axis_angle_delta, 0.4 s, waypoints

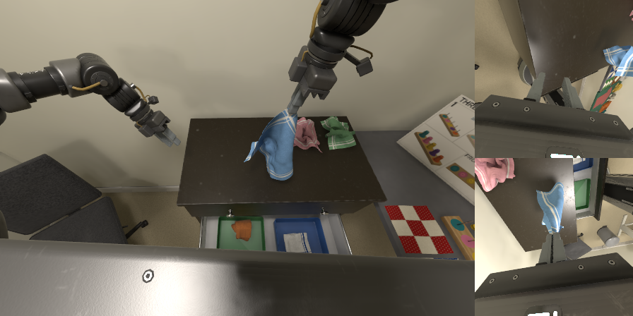R 479 -121 739, -1 18 -98, -100 -6 0, 2. L 516 253 530, -13 -49 -86, -22 -84 50, 35. Base. Camera 120 3 1052, 54 2 -84, 4 -100 0

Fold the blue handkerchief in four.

right position: -0.1 0.0 0.1; rotation: 0.00 0.01 -1.00 1.7; gripper: 0.0
left position: -0.1 -0.7 0.0; rotation: -0.29 -0.94 -0.18 4.1
base: 0.0 0.0 0.0
